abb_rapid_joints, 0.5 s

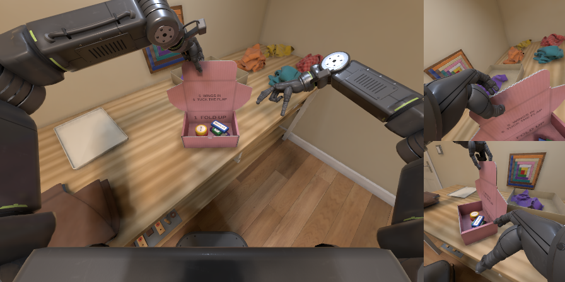R joints 86 54 -83 74 136 -73 -19, 541 -212 952, -46 44 -77, 69 72 0, 81, tips 12 -10 103, 20 87 105, 5 90 105, -8 34 55, -18 32 51. L joints 108 33 -91 94 70 -62 75, 614 38 1067, 16 -34 -93, -99 -1 -16, 29, tips 12 -19 104, 20 -61 105, 5 -61 105, -8 -34 55, -18 -33 50. Torso joints 619. Base. Head 0 52. Camera 129 -1 1282, 61 0 -79, 0 -100 0
T_ROB_R: MoveAbsJ [86.1,53.5,-83.2,74.1,135.8,-73.2,-18.7], vmax, fine, tool0;
T_ROB_R: g_MoveTo 80.6;
T_ROB_R: Set_thumb [12.4,-10.2,103.3];
T_ROB_R: Set_index [20.0,87.1,105.0];
T_ROB_R: Set_middle [4.9,89.5,105.3];
T_ROB_R: Set_ring [-8.2,33.8,55.5];
T_ROB_R: Set_little [-17.9,32.2,50.6];
T_ROB_L: MoveAbsJ [108.2,32.7,-90.8,94.3,69.9,-61.6,75.4], vmax, fine, tool0;
T_ROB_L: g_MoveTo 29.5;
T_ROB_L: Set_thumb [12.4,-18.5,104.1];
T_ROB_L: Set_index [19.5,-60.6,105.0];
T_ROB_L: Set_middle [5.2,-60.6,105.0];
T_ROB_L: Set_ring [-8.2,-33.9,55.2];
T_ROB_L: Set_little [-18.0,-32.7,50.0];
Set_torso [618.9];
Set_base [0.0,0.0,0.0];
Set_head [0.1,52.1];

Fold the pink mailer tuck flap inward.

T_ROB_R: Set_thumb [12.5,-10.0,103.1];
T_ROB_R: Set_index [20.3,89.3,104.1];
T_ROB_R: Set_middle [4.8,89.7,105.3];
T_ROB_R: Set_ring [-8.4,34.2,55.8];
T_ROB_R: Set_little [-18.1,33.1,49.9];
T_ROB_L: g_MoveTo 14.7;
T_ROB_L: Set_thumb [12.5,-24.5,104.1];
T_ROB_L: Set_index [19.5,-52.4,105.1];
T_ROB_L: Set_middle [5.2,-51.3,105.1];
T_ROB_L: Set_ring [-8.2,-33.9,55.3];
T_ROB_L: Set_little [-17.8,-32.7,50.1];
Set_base [0.0,-0.2,0.0];
